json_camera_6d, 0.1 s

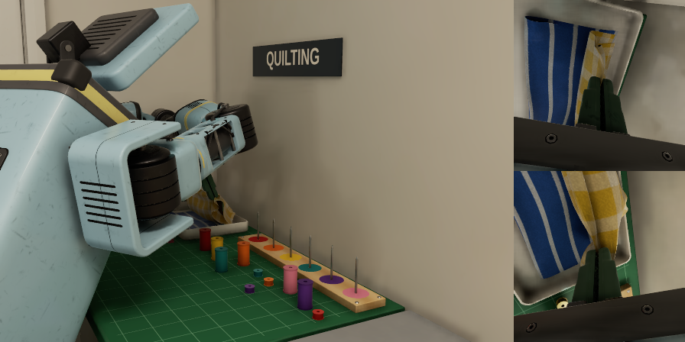R -122 64 1490, 34 88 34, 81 -46 37, 2. L -198 40 1630, 33 88 33, 82 -44 36, 2. Base. Camera 418, 0 -99 -17
{"right": {"position": [-0.122, 0.064, 1.490], "rotation": [-0.479, -0.147, 0.866, 0.808, -0.458, 0.370], "gripper": 0.002}, "left": {"position": [-0.198, 0.040, 1.630], "rotation": [-0.463, -0.158, 0.872, 0.824, -0.441, 0.357], "gripper": 0.002}, "base": [0.000, 0.000, 0.000]}

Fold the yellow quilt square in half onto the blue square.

{"right": {"position": [-0.132, 0.076, 1.486], "rotation": [-0.479, -0.144, 0.866, 0.821, -0.424, 0.383], "gripper": 0.000}, "left": {"position": [-0.209, 0.052, 1.627], "rotation": [-0.463, -0.154, 0.873, 0.835, -0.406, 0.371], "gripper": 0.000}, "base": [0.000, 0.000, 0.000]}
